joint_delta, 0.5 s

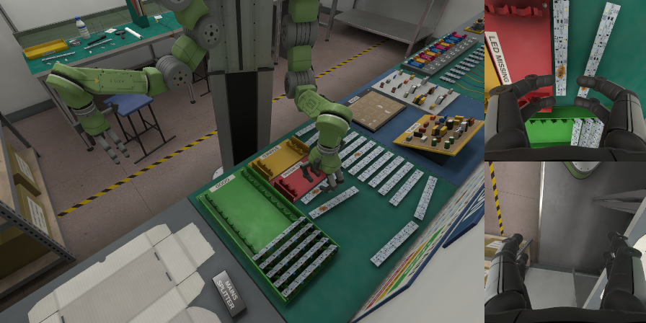R joints 55 -33 73 73 118 150 15, 277 -475 153, 0 0 -100, 67 74 0, 126, tips 18 -74 147, 18 74 147, -18 74 147, -18 -74 147. L joints 3 -14 29 96 127 137 -19, 428 220 65, 5 2 -100, 81 59 5, 28, tips 18 22 130, 18 -22 130, -18 -22 130, -18 22 130. Torso joints 759. Base. Camera 914 -38 736, -67 1 -74, 7 100 -4

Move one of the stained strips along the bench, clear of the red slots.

R499501499500500500501500 L592458493510521484427499t500499500i500500500m500500500r500499500 B500500500
